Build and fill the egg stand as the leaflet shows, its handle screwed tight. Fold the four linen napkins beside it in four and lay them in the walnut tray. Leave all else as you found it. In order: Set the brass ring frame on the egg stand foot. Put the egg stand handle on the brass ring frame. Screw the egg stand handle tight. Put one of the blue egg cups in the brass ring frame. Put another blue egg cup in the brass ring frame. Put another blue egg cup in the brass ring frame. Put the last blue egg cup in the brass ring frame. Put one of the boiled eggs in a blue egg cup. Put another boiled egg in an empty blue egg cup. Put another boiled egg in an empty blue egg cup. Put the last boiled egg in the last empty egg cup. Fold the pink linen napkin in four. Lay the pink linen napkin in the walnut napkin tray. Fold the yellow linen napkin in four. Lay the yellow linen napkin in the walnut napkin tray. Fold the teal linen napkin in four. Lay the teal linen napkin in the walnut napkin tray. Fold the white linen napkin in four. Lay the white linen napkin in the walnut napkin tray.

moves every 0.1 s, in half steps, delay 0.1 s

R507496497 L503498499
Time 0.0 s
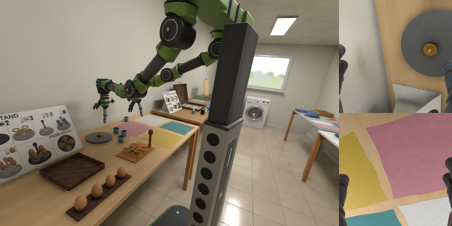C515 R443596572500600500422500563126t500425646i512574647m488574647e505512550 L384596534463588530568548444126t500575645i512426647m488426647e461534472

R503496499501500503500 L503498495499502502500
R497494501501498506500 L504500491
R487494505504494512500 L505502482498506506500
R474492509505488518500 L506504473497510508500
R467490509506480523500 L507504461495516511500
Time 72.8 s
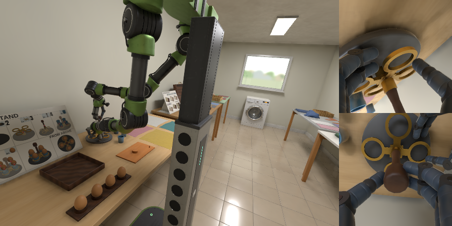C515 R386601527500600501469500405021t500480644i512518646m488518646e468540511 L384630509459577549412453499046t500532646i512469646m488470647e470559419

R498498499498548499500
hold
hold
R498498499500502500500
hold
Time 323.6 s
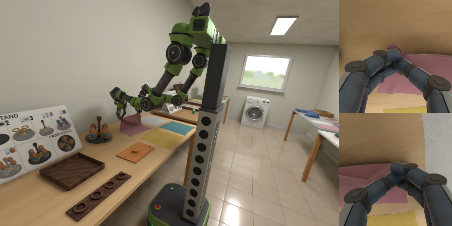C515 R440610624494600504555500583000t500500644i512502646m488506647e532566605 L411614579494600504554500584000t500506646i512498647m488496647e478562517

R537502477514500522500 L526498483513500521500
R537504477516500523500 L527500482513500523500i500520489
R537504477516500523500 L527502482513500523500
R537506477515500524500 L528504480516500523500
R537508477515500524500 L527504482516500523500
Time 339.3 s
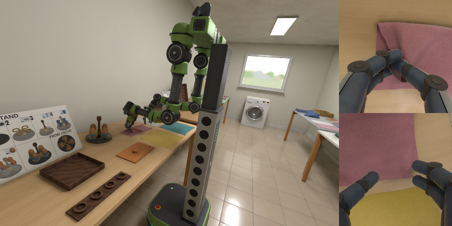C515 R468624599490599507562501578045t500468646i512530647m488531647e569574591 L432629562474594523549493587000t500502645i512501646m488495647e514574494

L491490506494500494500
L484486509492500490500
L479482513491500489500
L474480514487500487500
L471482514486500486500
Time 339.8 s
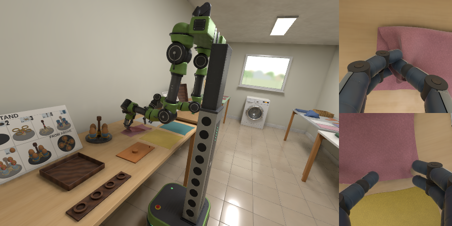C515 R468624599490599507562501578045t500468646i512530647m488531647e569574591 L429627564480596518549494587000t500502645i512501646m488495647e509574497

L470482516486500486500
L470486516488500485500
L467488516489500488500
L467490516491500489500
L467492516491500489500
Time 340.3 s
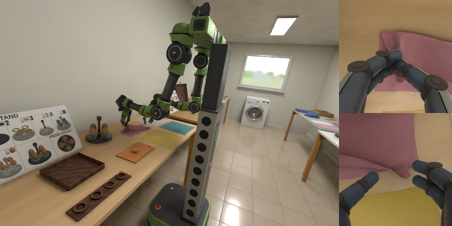C515 R467624599490599507562501578045t500468646i512530647m488531647e569574591 L423624567490599509548497587000t500502645i512501646m488495647e497571504

L467492516491500489500
L467494516491500489500
L470494516491500492500
L474496514493500493500
L482496509494500494500
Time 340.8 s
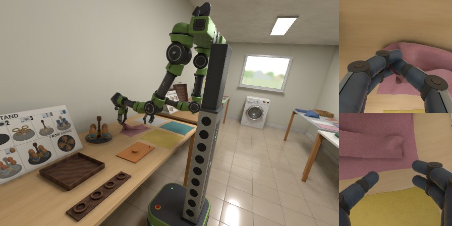C515 R467624599490599507562501578045t500468646i512530647m488531647e569574591 L416623571497600502548500588000t500502645i512501646m488495647e485567511

L488496507
hold
hold
L501498498
hold
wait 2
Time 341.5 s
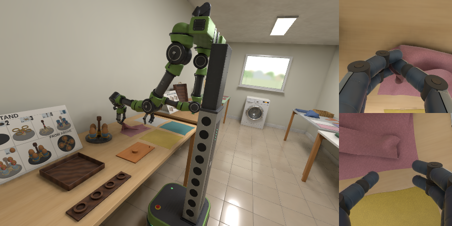C515 R468624599490599507562501578045t500468646i512530647m488531647e569574591 L414623572500600500548500588000t500502645i512501646m488495647e480564513

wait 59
L499500502
L495500504
L489502509
L482504512
L477508516
L473510518
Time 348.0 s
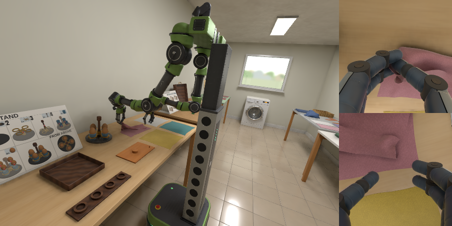C515 R468624599490599507562501578045t500468646i512530647m488531647e569574591 L412623573500600500548500588000t500502645i512501646m488495647e478563515

L472514520
L473518518
L473520518
L476522518
L480522515
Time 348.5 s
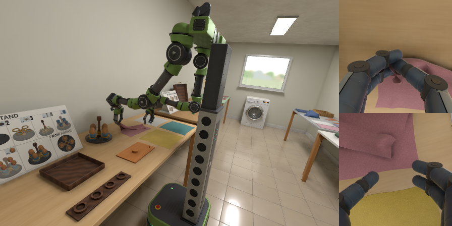C515 R467624599490599507562501578045t500468646i512530647m488531647e569574591 L406627577500600500548500588000t500502645i512501646m488495647e471558519

L485522512
L490516508
L495510504t500477486i500517490m500519490
Lt500487491i500508494m500511494
L500498500t500506498i500489500m500495498
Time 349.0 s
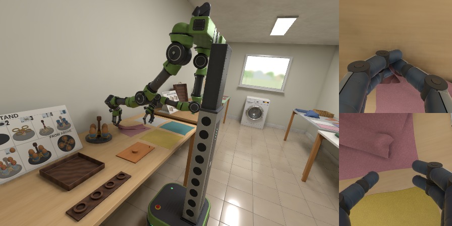C515 R467624599490599507562501578045t500468646i512530647m488531647e569574591 L402631580500600500548500588000t500502645i512501646m488495647e466554522

Lt500517500i500483500m500484500
L501494498t500517501i500485500m500481501
L501494498t500520502i500484501m500484501
L501494498t500510501m500493501
L503494499m500498500
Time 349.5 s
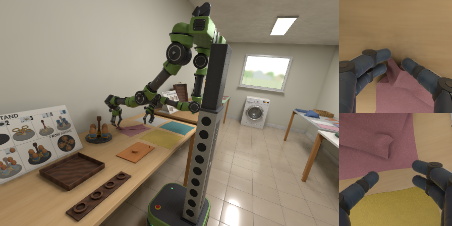C515 R468624599490599507562501578045t500468646i512530647m488531647e569574590 L402631580500600500548500588021t500519645i512484646m488479647e466554522

L503492499i500497500
L503488499
L504482498
L509470494
L518460488
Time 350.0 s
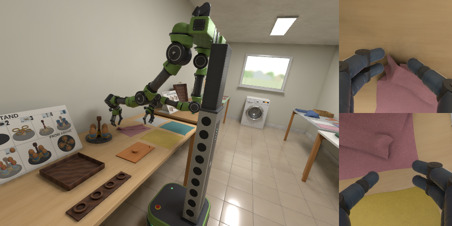C515 R468624599490599507562501578045t500468646i512530647m488531647e569574591 L402629580500600500548500588030t500524646i512477647m488477647e467554522

L534464477500498500500
L554476466
L567490458
L572496454500498500500
R503500499 L572498454
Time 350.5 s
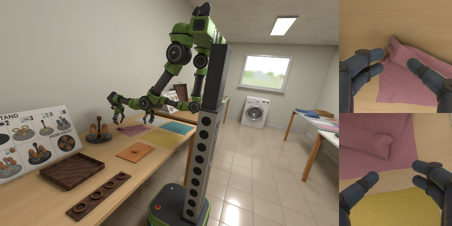C515 R468624599490599507562501578045t500468646i512530647m488531647e569574591 L409623575499600500548500588030t500524646i512477647m488477647e476562516

R503504502498500499500t500501500i500499500m500499500 L572500454
R505508503498500496500t500504499i500496499m500496499 L571500456498498499500
R506510506496500495500t500503500i500497500m500497500 L572500457
R507514507496500492500t500506499i500495499m500495499 L572498457498496499500
R509518508496498492500t500502500i500497500m500497500 L572500457
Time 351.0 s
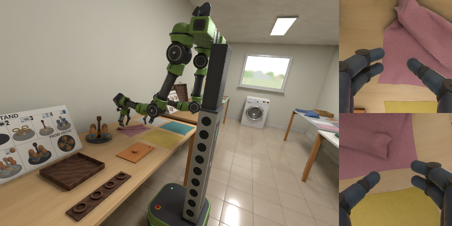C515 R468626600491599506562501578040t500471645i512528646m488528646e568574591 L424623565499600500546500589030t500524646i512477647m488477647e491569507

R510520509494498491500t500504499i500497499m500497499 L571510459
R512520511494498491500t500510497i500492498m500492498 L566522463
R510518509496500492500t500502500i500499500m500499500 L555534469
R509516508497500493500t500506498i500495499m500495499 L543540476
R506512506498500496500t500498501i500501501m500502501 L530536484
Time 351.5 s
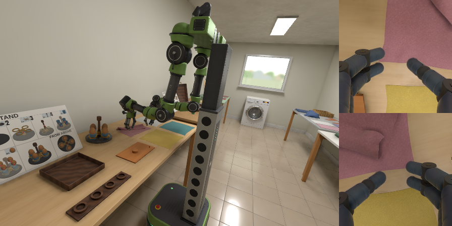C515 R470630601497600501561501579025t500479643i512522645m488522645e566574591 L438626557500600500545501589030t500524646i512477647m488477647e505573499

R504506505498498496500t500504500i500497500m500497500 L518526491
R503502502t500498502i500501501m500501501 L511514495
Rt500503500i500497500m500497500
Rt500496501i500502501m500502501
hold
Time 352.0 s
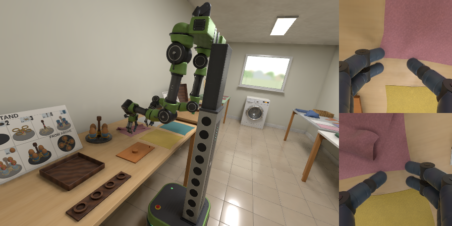C515 R471631603500600500561500579024t500480645i512521646m488521646e564574592 L442632555500600499545501589030t500524646i512477647m488477647e509574497

Rt500496501
hold
R501502498 L500500500
R501504498 L500502500
R501508498 L502506501
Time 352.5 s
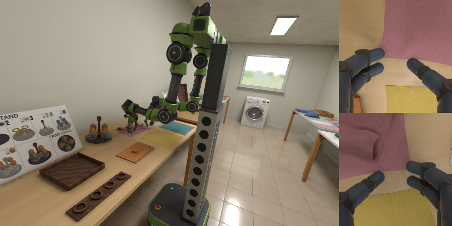C515 R471632602500600500561500579029t500476645i512522647m488523647e564574592 L442632555500600499545501589030t500524646i512477647m488477647e509574497

R501512498 L502512501
R501518498 L502516501
R502522497501502498500 L502520501
R501522498 L502520501
R501520498 L503520502
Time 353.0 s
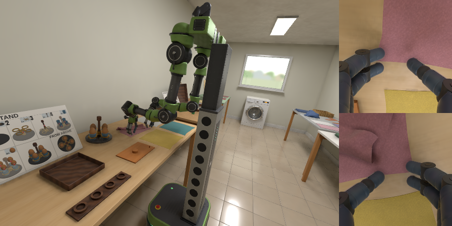C515 R471635602501600500561499579029t500476645i512522647m488523647e564574592 L442635555500600499545501589030t500524646i512477647m488477647e509574497

R503518499 L502518501
R503514499502500501500 L502514501
R501508498
hold
hold
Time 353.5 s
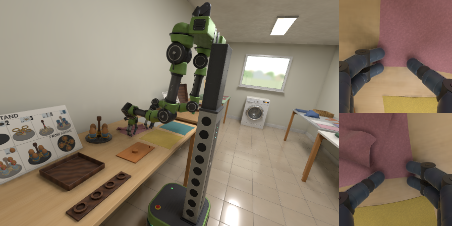C515 R471638602500600501562499579028t500477645i512522647m488523647e564574592 L442638556500600499545501589030t500524645i512477647m488477647e508574497

R503502499 L503502499500498500500
hold
Rt500498501
Rt500503501i500496500m500496500 Lt500496500i500504500m500504500
R501502498t500504500i500495500m500495500 L503502502i500505500m500505500
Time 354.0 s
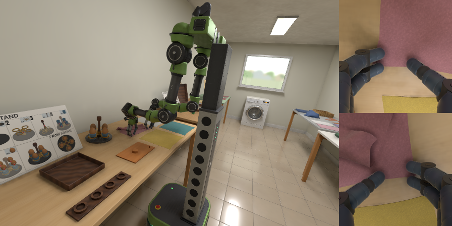C515 R471638602500600501562499579028t500477645i512522647m488523647e564574592 L442638556500600500545500590030t500524645i512477647m488477647e509574497

R499502494t500505500 L504502505t500495500m500505500
R497504493t500505500i500495500m500495500 L506502506t500495500i500505500m500505500
R497504493t500505500i500495500m500495500 L506502506t500495500i500505500m500505500
R497504493t500505500i500495500m500495500 L506502506t500495500i500505500m500505500
R497504493t500505500i500495500m500495500 L506502506t500495500i500505500m500505500
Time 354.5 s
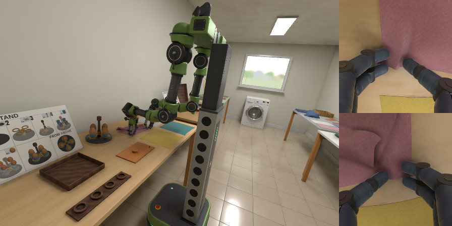C515 R470638601500600501562499579015t500483645i512515647m488515647e563574592 L443638557500600500545500590016t500518645i512484647m488484647e509574497

R497502493t500505500i500495500m500495500 L506502506t500495500i500505500m500505500
R497502493t500504500i500495500m500495500 L506502506t500495500i500505500m500505500
R497504493t500504500i500495500m500495500 L506502506t500495500i500505500m500505500
R497504493t500504500i500495500m500495500 L506502506t500495500i500505500m500505500
R497502493t500504500i500495500m500495500 L506502506t500495500i500505500m500505500
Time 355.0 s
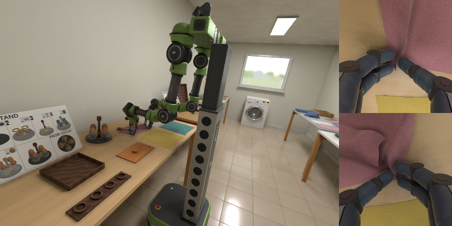C515 R469638599500600501561499579002t500489645i512508647m488508647e563574592 L443638558500600500545500590003t500511645i512491647m488491647e509574498

R497502493t500504500i500495500m500495500 L506502506t500495500i500506500m500505500
Rt500504500i500495500m500495500 L504502505t500495500i500506500m500506500
Rt500504501i500494500m500494500 Lt500495500i500506500m500506500
Rt500501500i500498499m500497499
Rt500510495i500491495m500490495 Lt500489495i500510496m500509496
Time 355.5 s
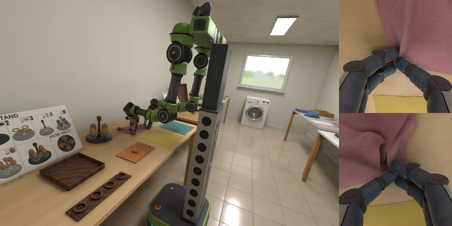C515 R468638599500600501562499579000t500492646i512505648m488505648e562574592 L444638559500600500545501590000t500508647i512495648m488495648e508573498

R501506498t500520489i500483491m500482491 Lt500479489i500518491m500517491
Rt500526485i500478489m500478488 Lt500473483i500523487m500522487
Lt500474484m500521488
Rt500524486i500480490
Lm500520489
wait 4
R503500499 L503500499
R502494501 L502496501
R498486503498498499500 L501486503
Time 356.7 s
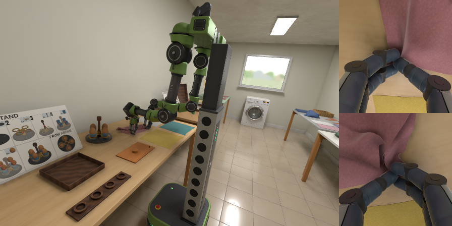C515 R468638598500600501562499579000t500494645i512502647m488503647e562574592 L444638560500600500545501590000t500506646i512497647m488497647e508574498

R496476507499496502500 L497476505
R490466508499496504500 L494466506503500502500
R492460509501494506500 L493462507504500505500
R489458509503494507500 L490458508504498508500
R488458511503494509500 L490458508503496509500
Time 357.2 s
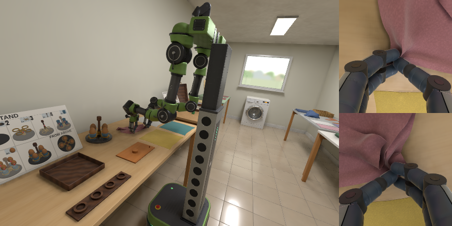C515 R466633600499600501560500580000t500494645i512502647m488503647e561574592 L443633561499600501545500590000t500506646i512497647m488497647e508574498

R488462511503496509500 L490462508503496509500
R489468509504498508500 L492468509504496508500
R491476506504498505500 L493476507
R495484504 L495484504502498504500
L497490501
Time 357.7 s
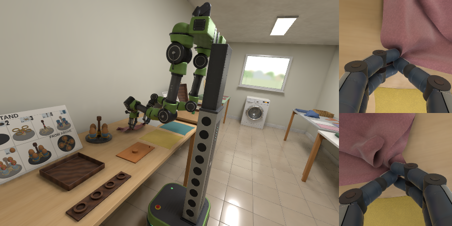C515 R464626602493600503557501582000t500494645i512502647m488503647e561574592 L440626563493600503542500591000t500506646i512497647m488497647e509574498

hold
R500498500
R500498500501500503500
hold
hold
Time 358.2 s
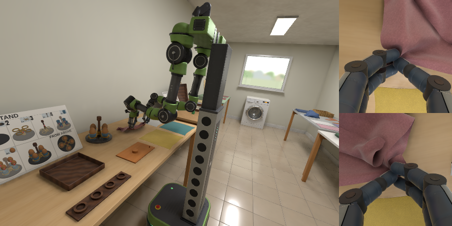C515 R463625602492600504557501582000t500494645i512502647m488503647e561574593 L440625563492600504542500591000t500506646i512497647m488497647e509574498

R503500499500500500500
hold
hold
R504500498
hold
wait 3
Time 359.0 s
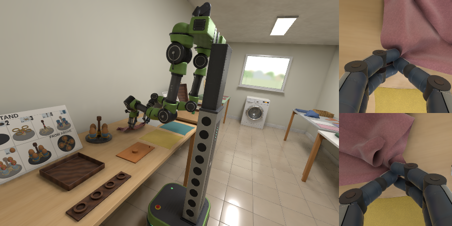C515 R463625602492600504557501582000t500494645i512502647m488503647e561574592 L440625563492600504542500591000t500506646i512497647m488497647e509574498

R502496501 L502496501
R499492502502500501500 L499490502501500503500
R497482505502498504500 L498482503502498504500
R493474507503498507500 L495474504504498505500
R490462508504498508500 L494464506504496508500
R487454508505498511500 L493452507507496512500
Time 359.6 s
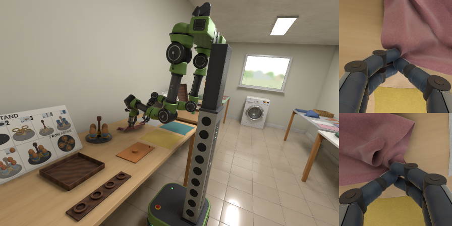C515 R462622603490599505556502583000t500494645i512502647m488503647e561574592 L439622564490599505541500591000t500506646i512497647m488497647e509574497

R486444510507498512500 L493444507507496512500
R488438511507498514500 L493436507508496513500
R491434510507498514500 L496434507508496513500
R492434509507498514500 L497432505507494514500
R496432507508498513500 L499432504507494514500
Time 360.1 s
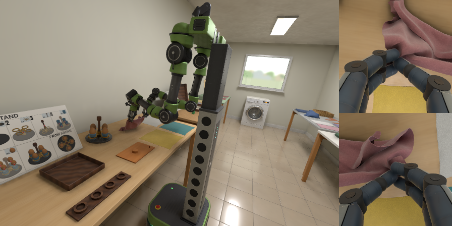C515 R459610606481598509555503584000t500494645i512502647m488503647e561574593 L437609565481598510538498592000t500505645i512497647m488497647e511574497

R499432504508498513500 L501432503507496514500
R503430502507498512500 L503432502507496512500
R504432501505498511500 L504430501505498511500
R504430501503500509500 L507430500506500509500
R507430500504500508500 L510430499504500508500
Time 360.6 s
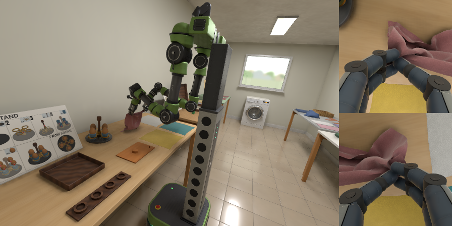C515 R459596607472595514553503585000t500494645i512502647m488503647e562574592 L437595566472595514536497593000t500505645i512497647m488497647e512574496

R510430499504500508500 L512432496504500508500
R512432496504500508500 L515432496503500509500
R513432495504500508500 L516434494503500509500
R516434494504500508500 L519434493504500508500
R516436494503500507500 L519438493503500507500
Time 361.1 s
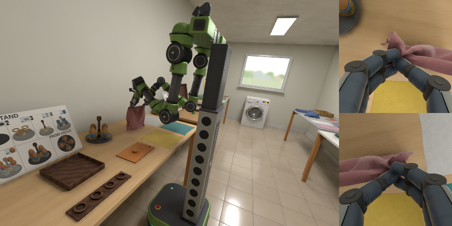C515 R460581606467593517553504585000t500494645i512502647m488503647e561574593 L439581565466593517536496593000t500505645i512497647m488497647e512574496

R516442494503500507500 L519442493503500507500
R513452495 L516452494
R513462495502500504500 L513462495502500504500
R509472497 L511474495
R507480497 L507482497
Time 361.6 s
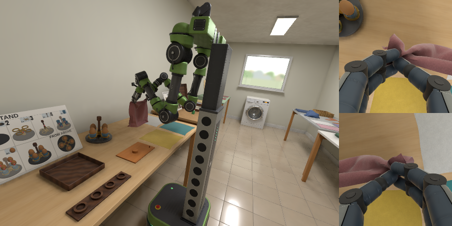C515 R463570605463591518553504585000t500494645i512502647m488503647e559574593 L442570564463591519536496593000t500505645i512497647m488497647e511574497

R506488499502500501500 L506490499
hold
hold
hold
hold
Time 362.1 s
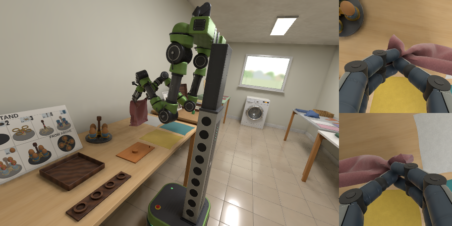C515 R464568605462591519553504585000t500494645i512502647m488503647e558574593 L443569564462591519536496593000t500505645i512497647m488497647e510574497

hold
L501498498
R501498498
hold
hold
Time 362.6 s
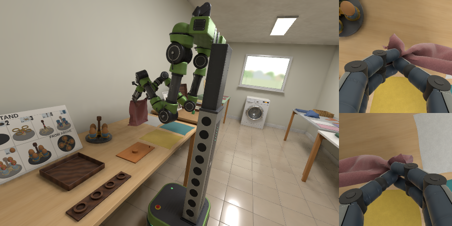C515 R464568605462591519553504585000t500494645i512502647m488503647e558574593 L443568564462591519536496593000t500505645i512497647m488497647e510574497

hold
hold
hold
hold
hold
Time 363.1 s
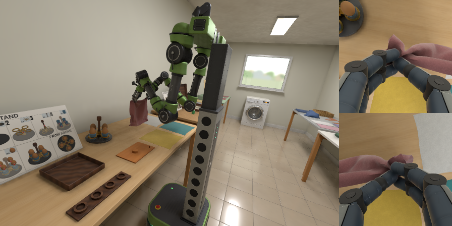C515 R464568605462591519553504585000t500494645i512502647m488503647e558574593 L443568564462591519536496593000t500505645i512497647m488497647e510574497

hold
hold
hold
hold
hold
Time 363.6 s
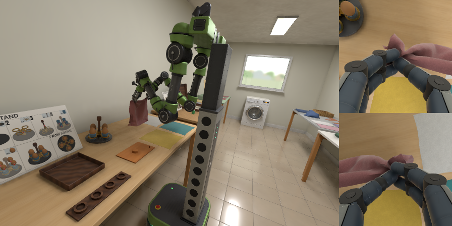C515 R464568605462591519553504585000t500494645i512502647m488503647e558574593 L443568564462591519536496593000t500505645i512497647m488497647e510574497

hold
hold
hold
hold
hold
R504500498 L504500498
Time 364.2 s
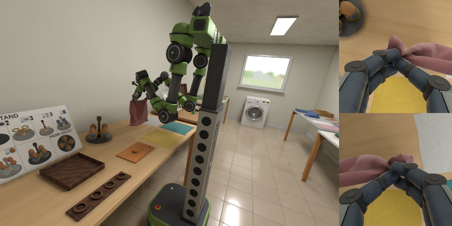C515 R464568605462591519553504585000t500494645i512502647m488503647e558574593 L443568564462591519536496593000t500505645i512497647m488497647e510574497

R507502497 L507502497
R513506495500498500500 L513506495499502502500
R516510494500496500500 L517510492499504502500
R513518495501494498500 L514520493497506501500
R508528498499496494500 L508528496496504495500
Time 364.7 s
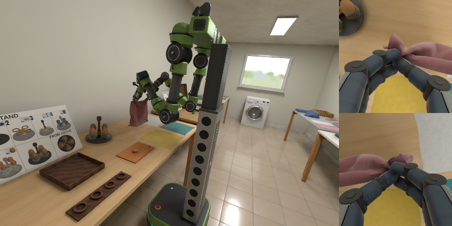C515 R465570604462591519552504585000t500494645i512502647m488503647e560574593 L444570563462591519538497593000t500505645i512497647m488497647e512574496

R496538502497496491500 L496536502494502491500
R486540507496498488500 L486540507495502489500
R475540512496500488500 L475540512495500489500
R471536514495500489500 L468536515495500489500
R468532515496500492500 L467532516494500491500
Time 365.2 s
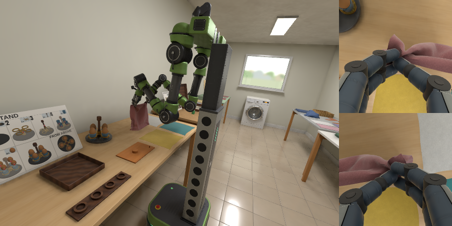C515 R463578606469594516551502586000t500494645i512502647m488503647e559574593 L442578564468593516539498592000t500505645i512497647m488497647e511574496

R467530516496500492500 L467530516496500492500
R466528518496500492500 L467528516496500492500
R464528517496500492500 L464528517497500493500
R464528517496500492500 L464530517496500492500
R464530517496500492500 L464530517496500492500
